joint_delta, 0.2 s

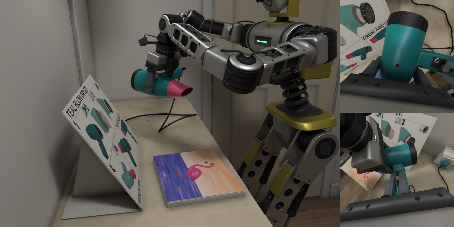R joints 105 37 -90 122 70 -65 -128, 452 -18 1073, 56 39 -73, 63 -77 7, 10. L joints 80 23 -62 92 -106 99 12, 503 52 1020, 21 -18 -96, -77 -64 -5, 77. Torso joints 395. Base. Camera 631 991 1248, -16 -93 -32, -98 19 -4

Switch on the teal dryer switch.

R495483498476497505494497 L500501502503501499501490 B500500500
